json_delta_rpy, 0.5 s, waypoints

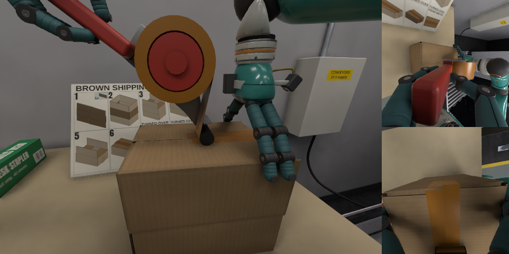R 458 -103 168, 0 -2 -100, -99 -12 1, 126, tips 0 -100 127, 12 100 130, -12 99 131. L 428 126 364, 27 -62 -74, 8 -75 66, 15, tips 0 15 143, 12 -18 148, -12 -17 148. Base. Head 0 20. Camera 201 0 301, 94 0 -34, 0 -100 0

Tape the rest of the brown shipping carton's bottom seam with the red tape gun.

{"right": {"position": {"x": 0.8, "y": 0.8, "z": -0.9}, "rotation": {"roll": 0.0, "pitch": -0.5, "yaw": 0.1}, "thumb": {"thumb_x": 0.0, "thumb_y": 1.9, "thumb_z": 1.9}, "index": {"index_x": 0.0, "index_y": -2.8, "index_z": 1.9}, "middle": {"middle_x": 0.0, "middle_y": -6.1, "middle_z": 4.5}}, "left": {"position": {"x": -6.5, "y": 42.2, "z": -6.2}, "rotation": {"roll": 2.6, "pitch": 0.6, "yaw": -0.1}, "grip": 0.00, "thumb": {"thumb_x": 0.0, "thumb_y": -24.1, "thumb_z": -11.9}, "index": {"index_x": 0.0, "index_y": 20.1, "index_z": -8.0}, "middle": {"middle_x": 0.0, "middle_y": 20.2, "middle_z": -8.9}}}
